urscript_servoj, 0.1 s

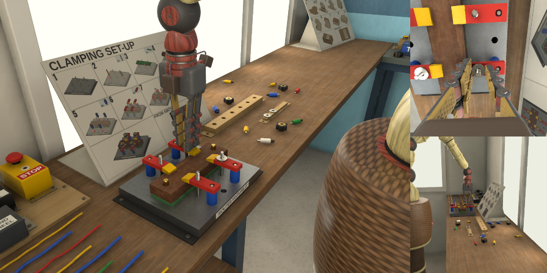R joints -21 8 38 101 -1 33 -74, 484 169 87, 0 -1 -100, 99 10 0, 23. Torso joints 263. Base. Camera 7 630 460, 59 -65 -49, -75 -67 -1
servoj([-0.3617, 0.1341, 0.6717, 1.7581, -0.0216, 0.5785, -1.2914])
rq_move(211)
set_torso([0.263])
set_base([0.000, 0.000, 0.0000])

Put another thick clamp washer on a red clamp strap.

rq_move(189)
